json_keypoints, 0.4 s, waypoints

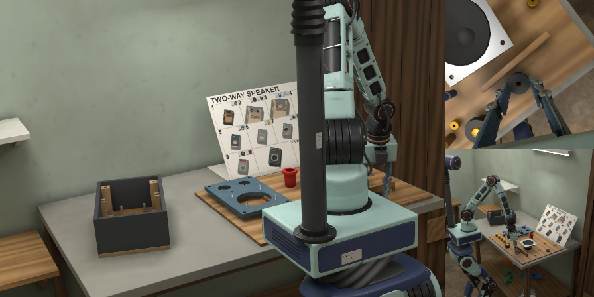R 313 -321 34, 16 -8 -98, -41 -91 1, 42. Base. Camera -1165 812 796, 87 -39 -31, -43 -90 -7
{"arm": {"points": [293.6, -311.9, 151.9, 325.4, -292.9, 33.6, 299.6, -349.5, 33.9]}, "base": [0.0, 0.0, 0.000]}

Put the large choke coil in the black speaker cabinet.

{"arm": {"points": [299.9, -299.0, 197.4, 329.3, -285.1, 79.2, 308.9, -330.9, 79.4]}, "base": [0.0, -0.1, 0.000]}
